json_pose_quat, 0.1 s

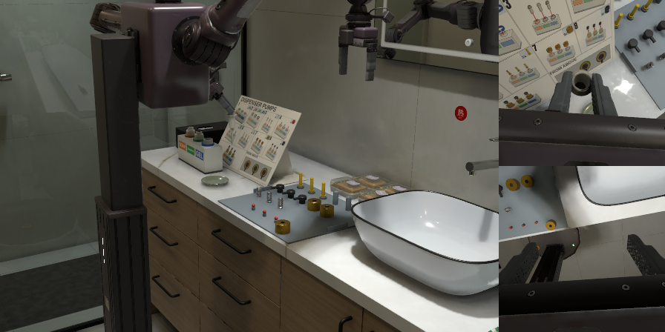R 460 -317 499, 0 0 -100, 0 -100 0, 110. L 420 406 267, 56 -33 -76, -51 -86 0, 23. Base. Camera -519 -1685 746, 42 86 -29, 90 -44 0
{"right": {"position": [0.460, -0.317, 0.499], "rotation": [0.000, 1.000, 0.000, -0.001], "gripper": 0.110}, "left": {"position": [0.420, 0.406, 0.267], "rotation": [0.092, 0.906, -0.245, 0.332], "gripper": 0.023}, "base": [0.000, 0.000, 0.000]}

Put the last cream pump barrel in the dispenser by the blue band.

{"left": {"position": [0.402, 0.459, 0.272], "rotation": [0.091, 0.907, -0.245, 0.332], "gripper": 0.018}}
